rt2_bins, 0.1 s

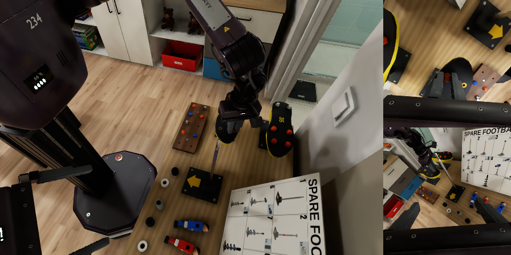R 370 -241 334, 53 64 -56, 56 -76 -33, 110. L 591 114 150, 0 0 -100, -91 -41 0, 14. Base. Camera 551 -282 669, -15 57 -81, 97 25 0

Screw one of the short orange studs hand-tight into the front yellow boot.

0 128 128 128 128 128 128 0 128 128 128 128 128 84 236 128 128 128
